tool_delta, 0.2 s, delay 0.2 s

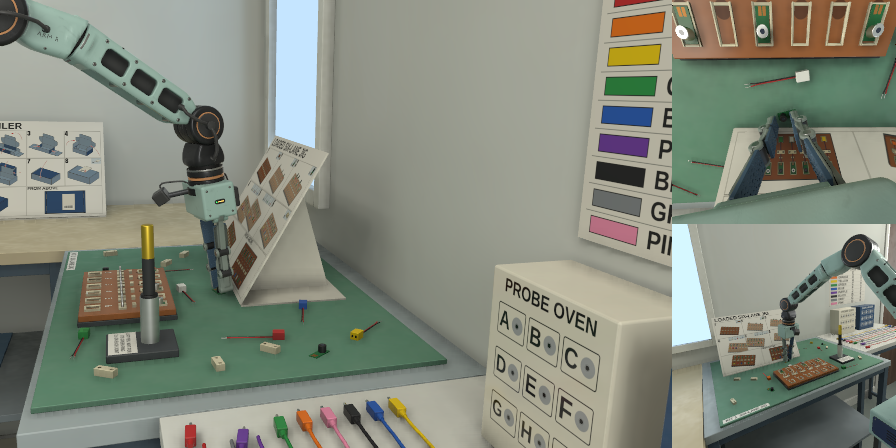R -200 338 1137, 12 99 8, -55 0 83, 24. Base. Camera 374, 1 20 98, 100 -3 0

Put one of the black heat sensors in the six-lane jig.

R500500500500500500484
